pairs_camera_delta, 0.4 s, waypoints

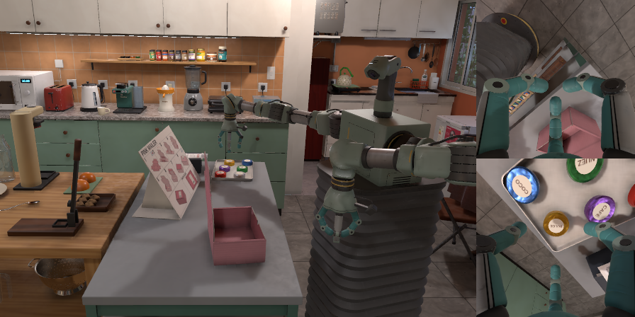R -44 -60 2081, -2 95 31, -89 13 -44, 91, tips 0 -54 147, 46 27 147, -47 27 146. L 272 218 1092, -2 95 31, -26 29 -92, 23, tips 0 20 133, 17 -10 133, -17 -10 133. Base. Camera 693, 2 -95 -31

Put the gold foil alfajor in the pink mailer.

R: position x=-1 y=+54 z=+18 rotation rx=+0.1 ry=+0.0 rz=-0.1 grip=-10 thumb thumb_x=+0 thumb_y=+5 thumb_z=+0 index index_x=-4 index_y=-2 index_z=+0 middle middle_x=+5 middle_y=-3 middle_z=+0 | L: position x=-1 y=+0 z=+0 rotation rx=+0.1 ry=+0.0 rz=+0.0 grip=+1 thumb thumb_x=+0 thumb_y=+1 thumb_z=+0 index index_x=+1 index_y=+0 index_z=+0 middle middle_x=+0 middle_y=+0 middle_z=+0 | base forward=+0 left=+0 turn_left=+0.0
